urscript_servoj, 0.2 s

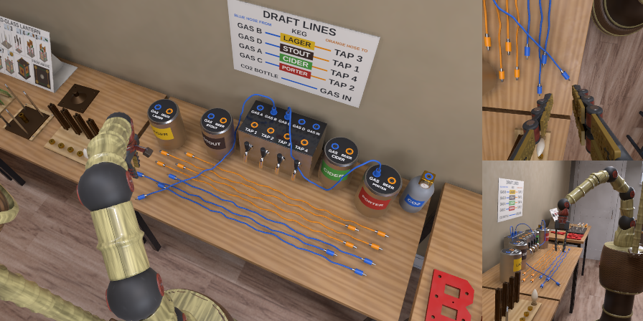R joints -40 12 36 80 9 48 -63, 479 424 1023, -1 13 -99, -99 -14 0, 32. Torso joints 253. Base. Camera -8 -294 2242, 46 26 -85, 41 -91 -6
servoj([-0.7064, 0.2027, 0.6318, 1.4009, 0.1507, 0.8312, -1.0989])
rq_move(194)
set_torso([0.253])
set_base([0.000, 0.000, 0.0000])

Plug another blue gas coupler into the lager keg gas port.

servoj([-0.7362, 0.2913, 0.6558, 1.3419, 0.2147, 0.8199, -1.4911])
